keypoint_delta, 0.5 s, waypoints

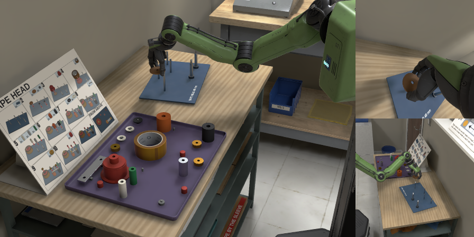R -88 795 1599, 1 100 0, -44 0 90, 51, tips 15 12 124, 24 79 125, 6 78 125, -10 43 56. Base. Camera 918, -1 54 84, 100 2 0

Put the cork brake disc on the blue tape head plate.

R499500497495501515507500489t501519497i499490499m500490498r500500500 B500500467
